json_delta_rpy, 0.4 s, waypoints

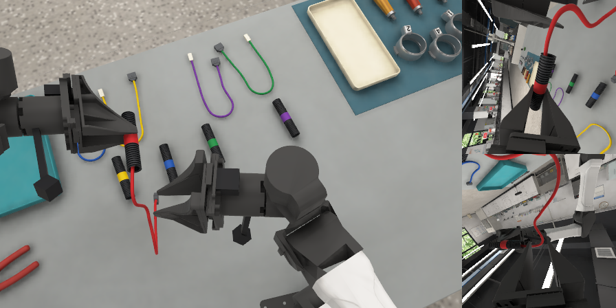R 273 -78 258, 26 96 -6, -95 26 16, 30. L 391 -43 260, 2 -94 -34, -16 34 -93, 20. Camera 154 -147 760, 32 -8 -94, -22 -98 1

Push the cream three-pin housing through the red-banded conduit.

{"right": {"position": {"x": 5.3, "y": 33.8, "z": 6.4}, "rotation": {"roll": 5.1, "pitch": 20.3, "yaw": 1.9}}, "left": {"position": {"x": 0.1, "y": 0.0, "z": 0.0}, "rotation": {"roll": -0.1, "pitch": 0.0, "yaw": 0.1}, "grip": 0.21}}
